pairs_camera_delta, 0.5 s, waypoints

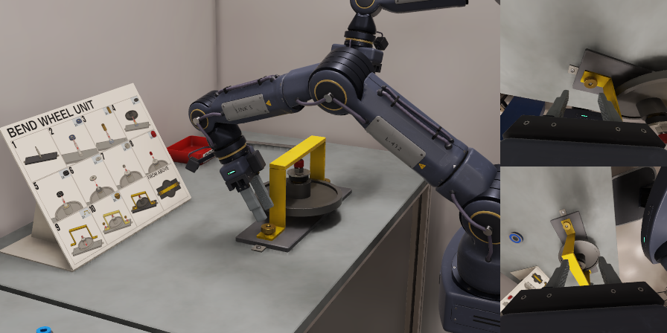R 219 -148 1733, -18 98 10, 77 20 -60, 56. L 27 85 1553, 47 87 19, 23 -32 92, 56. Base. Camera 1527, -1 -94 -33

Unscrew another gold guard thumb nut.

R: position x=-23 y=+21 z=+51 rotation rx=-2.9 ry=+43.3 rz=+23.1 | L: position x=+0 y=+5 z=+1 rotation rx=+0.0 ry=-0.1 rz=+0.3 | base forward=+0 left=+0 turn_left=+0.0
